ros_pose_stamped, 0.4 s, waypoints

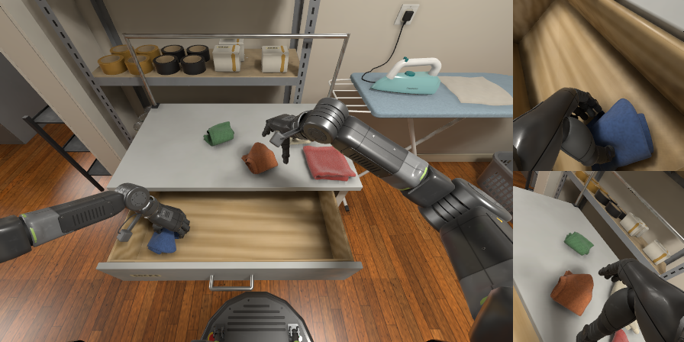R 536 -58 960, 15 9 -98, 85 49 17, 96, tips 16 -12 123, 21 104 125, 4 106 125, -13 107 121, -28 104 103. L 374 309 687, 2 30 -95, 4 95 30, 60, tips 15 -9 124, 21 -84 126, 3 -84 126, -12 -84 121, -28 -86 109. Base. Head 0 49. Camera 87 1 1386, 63 0 -77, 0 -100 0
right_pose: {position: {x: 0.5358, y: -0.0576, z: 0.9595}, orientation: {x: 0.498, y: 0.863, z: 0.077, w: 0.042}}
right_gripper: {position: 0.0960}
right_thumb: {thumb_x: 0.0156, thumb_y: -0.0117, thumb_z: 0.1231}
right_index: {index_x: 0.0209, index_y: 0.1040, index_z: 0.1248}
right_middle: {middle_x: 0.0043, middle_y: 0.1063, middle_z: 0.1252}
right_ring: {ring_x: -0.0126, ring_y: 0.1070, ring_z: 0.1215}
right_little: {little_x: -0.0278, little_y: 0.1038, little_z: 0.1025}
left_pose: {position: {x: 0.3740, y: 0.3094, z: 0.6867}, orientation: {x: 0.023, y: 0.988, z: 0.152, w: 0.005}}
left_gripper: {position: 0.0602}
left_thumb: {thumb_x: 0.0151, thumb_y: -0.0089, thumb_z: 0.1242}
left_index: {index_x: 0.0214, index_y: -0.0842, index_z: 0.1255}
left_middle: {middle_x: 0.0035, middle_y: -0.0840, middle_z: 0.1255}
left_ring: {ring_x: -0.0125, ring_y: -0.0844, ring_z: 0.1213}
left_little: {little_x: -0.0277, little_y: -0.0864, little_z: 0.1091}
base: {forward: 0.0000, left: 0.0000, turn_left: 0.000}
head: {pan: -0.001, tilt: 0.849}

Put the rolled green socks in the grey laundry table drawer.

right_pose: {position: {x: 0.5357, y: -0.0578, z: 0.9596}, orientation: {x: 0.498, y: 0.863, z: 0.078, w: 0.041}}
right_thumb: {thumb_x: 0.0155, thumb_y: -0.0119, thumb_z: 0.1236}
right_index: {index_x: 0.0209, index_y: 0.1057, index_z: 0.1246}
right_middle: {middle_x: 0.0043, middle_y: 0.1064, middle_z: 0.1252}
right_ring: {ring_x: -0.0125, ring_y: 0.1070, ring_z: 0.1215}
right_little: {little_x: -0.0279, little_y: 0.1044, little_z: 0.1022}
left_pose: {position: {x: 0.3844, y: 0.2649, z: 0.8387}, orientation: {x: -0.137, y: 0.990, z: 0.036, w: 0.001}}
left_gripper: {position: 0.0598}
left_thumb: {thumb_x: 0.0153, thumb_y: -0.0092, thumb_z: 0.1242}
left_index: {index_x: 0.0213, index_y: -0.0837, index_z: 0.1252}
left_middle: {middle_x: 0.0035, middle_y: -0.0841, middle_z: 0.1255}
left_ring: {ring_x: -0.0124, ring_y: -0.0851, ring_z: 0.1221}
left_little: {little_x: -0.0276, little_y: -0.0866, little_z: 0.1090}
base: {forward: 0.0001, left: 0.0000, turn_left: 0.000}
